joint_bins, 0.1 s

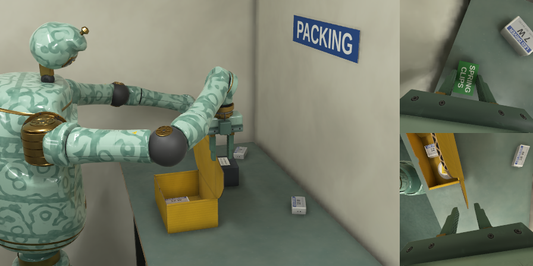R joints 100 33 -72 87 140 -134 13, 543 -171 257, 1 4 -100, 100 1 1, 36. L joints 83 48 -87 44 99 -63 25, 650 530 33, 35 13 -93, 17 -98 -8, 44. Torso joints 287. Base. Camera 187 -1496 782, 21 93 -32, 97 -22 -2

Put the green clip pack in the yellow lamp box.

128 128 128 128 128 128 128 84 132 137 124 155 119 123 151 98 128 128 128 128
